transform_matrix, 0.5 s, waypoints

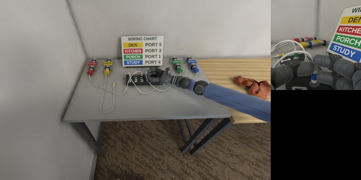R 817 -46 71, 42 91 -7, 91 -42 -5, 0, tips 0 -14 159, 15 4 160, -15 12 161. Camera 135 -2 621, 68 4 -73, 6 -100 0
matrix: 0.076 0.906 0.416 0.817 0.043 -0.420 0.907 -0.046 0.996 -0.051 -0.071 0.071; gripper: 0.000; thumb: 0.000 -0.014 0.159; index: 0.015 0.004 0.160; middle: -0.015 0.012 0.161

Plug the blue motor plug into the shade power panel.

matrix: 0.078 0.906 0.416 0.817 0.044 -0.420 0.906 -0.046 0.996 -0.052 -0.073 0.059; thumb: 0.000 -0.002 0.152; index: 0.015 -0.004 0.155; middle: -0.015 0.000 0.155
